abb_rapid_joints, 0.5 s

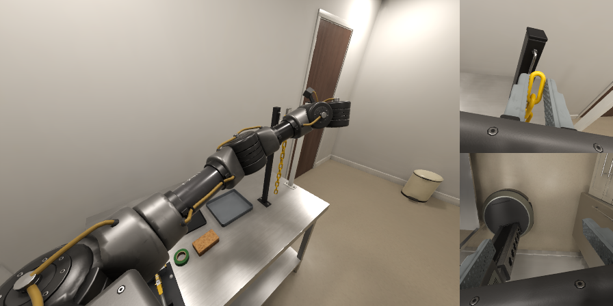R joints 3 143 29 118 -81 60 136, 321 -389 538, 0 0 -100, 0 -100 0, 110. L joints 95 3 -62 43 -23 -102 -83, 797 253 542, 52 81 -27, 85 -52 8, 20. Torso joints 780. Base. Head 37 27. Camera 123 56 706, 71 54 -45, 61 -80 0
T_ROB_R: MoveAbsJ [3.1,143.0,28.6,118.0,-81.1,59.5,136.2], vmax, fine, tool0;
T_ROB_R: g_MoveTo 110.0;
T_ROB_L: MoveAbsJ [95.5,2.8,-62.2,43.4,-22.6,-102.4,-83.0], vmax, fine, tool0;
T_ROB_L: g_MoveTo 19.8;
Set_torso [779.6];
Set_base [0.0,0.0,0.0];
Set_head [37.3,26.8];

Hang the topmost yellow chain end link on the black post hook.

T_ROB_R: MoveAbsJ [3.2,143.0,28.6,118.0,-81.1,59.5,136.1], vmax, fine, tool0;
T_ROB_L: MoveAbsJ [94.2,4.8,-62.5,45.1,-23.0,-101.7,-82.2], vmax, fine, tool0;
T_ROB_L: g_MoveTo 0.0;
Set_base [0.1,0.0,0.0];
